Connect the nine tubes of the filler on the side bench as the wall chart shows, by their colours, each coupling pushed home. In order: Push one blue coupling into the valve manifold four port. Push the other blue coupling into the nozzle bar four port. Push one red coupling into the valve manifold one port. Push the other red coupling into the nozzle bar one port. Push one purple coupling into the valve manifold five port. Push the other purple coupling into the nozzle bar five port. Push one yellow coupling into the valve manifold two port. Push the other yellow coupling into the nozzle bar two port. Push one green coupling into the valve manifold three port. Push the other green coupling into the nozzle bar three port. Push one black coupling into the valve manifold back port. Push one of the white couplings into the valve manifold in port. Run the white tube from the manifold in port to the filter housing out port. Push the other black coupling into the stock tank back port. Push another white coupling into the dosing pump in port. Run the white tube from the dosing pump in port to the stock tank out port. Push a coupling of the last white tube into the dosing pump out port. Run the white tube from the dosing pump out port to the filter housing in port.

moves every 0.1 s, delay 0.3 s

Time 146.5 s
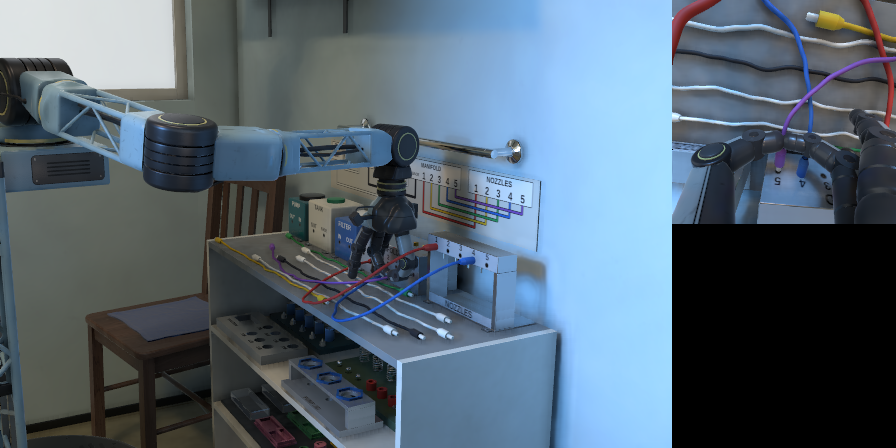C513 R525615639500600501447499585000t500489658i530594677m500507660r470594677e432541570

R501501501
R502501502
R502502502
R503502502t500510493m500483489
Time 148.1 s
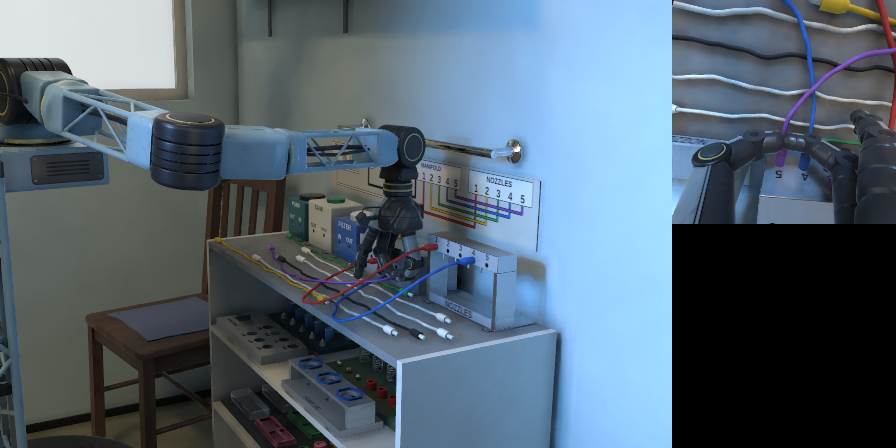C513 R528616640500600501448499585000t500489658i530595677m500507660r470594677e434541573

R509499508t500515490i500502499m500476483r500503499
R500501501t500513492i500504498m500479486r500505498
Rt500511493i500506497m500482489r500506497
Rt500509494i500507496m500485491r500507496
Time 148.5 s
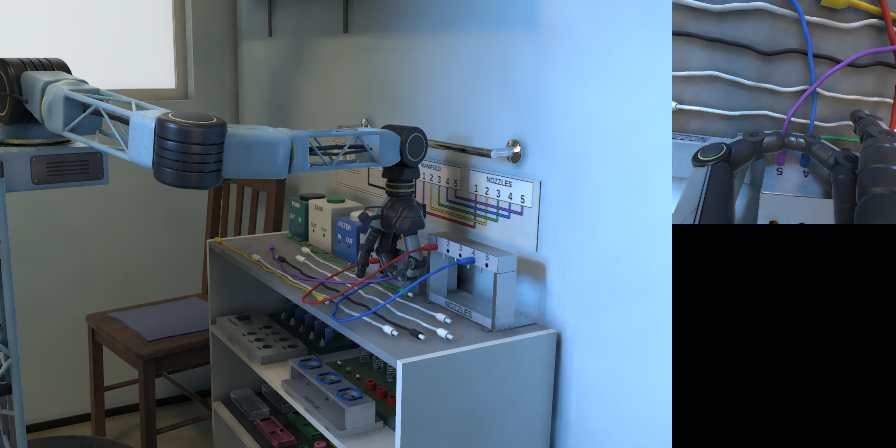C513 R529616641500600501448499585000t500489658i530594677m500507660r470594676e435541574

Rt500510494i500508496m500484490r500507496
R502500502t500510493i500506497r500506497
Rt500511493m500483489
R501500501m500482488
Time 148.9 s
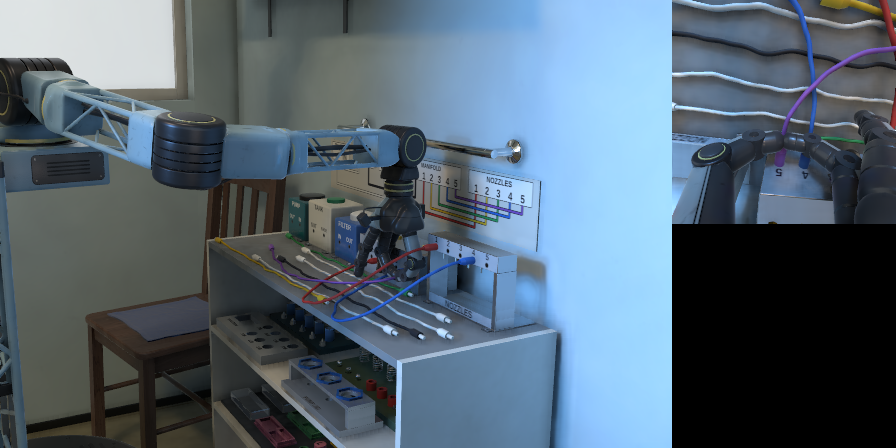C513 R528616641500600501448499585000t500489658i530600674m500507660r470600673e435541573

R498499500
R496499499t500512492m500481487r500499500
Rt500513492i500499500m500480487r500499501
Rt500513491m500480486r500499501
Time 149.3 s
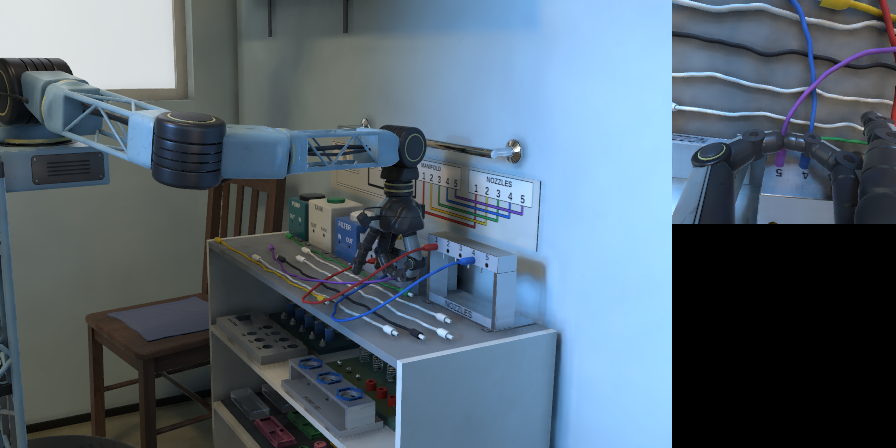C513 R528616641500600501447499585000t500489658i530606671m500507660r470607670e435541573

Ri500498501m500479486r500498501
Rt500514491m500478485
Rt500513491i500500501m500480486r500499500
Rt500506495i500508496m500490492r500508495
Rt500496498i500516489m500504497r500515490
Rt500492500i500517487m500511500r500516489
